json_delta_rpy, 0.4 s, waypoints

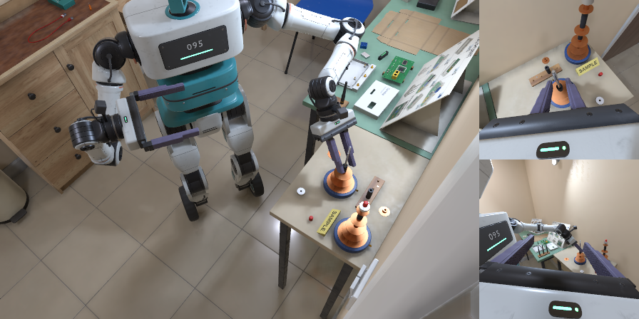R 367 -91 396, 3 100 -7, 97 -5 -24, 128. L 539 320 119, 59 10 -80, 17 -99 0, 34. Base. Camera 1034 -142 1074, -56 14 -82, 36 93 -8

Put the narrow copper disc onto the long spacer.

{"right": {"position": {"x": 0.1, "y": 0.0, "z": -0.1}, "rotation": {"roll": 0.0, "pitch": 0.0, "yaw": -0.1}}, "left": {"position": {"x": -31.1, "y": -2.9, "z": 15.9}, "rotation": {"roll": -0.5, "pitch": 0.1, "yaw": 0.0}, "grip": 0.24}}
